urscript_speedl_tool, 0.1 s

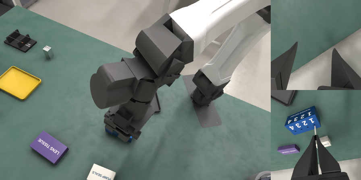R 28 473 201, -20 94 -26, 82 2 -57, 5. L 40 442 -233, 4 100 5, 20 4 -98, 75. Camera 1409, 7 84 54, 100 -8 0

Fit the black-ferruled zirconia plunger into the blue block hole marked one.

speedl(in_tool([0.004, -0.010, -0.001, 0.06, 0.03, 0.00]), a=5) # right
rq_move(255) # right
speedl(in_tool([0.000, 0.000, 0.000, 0.00, 0.00, 0.00]), a=5) # left
rq_move(0) # left
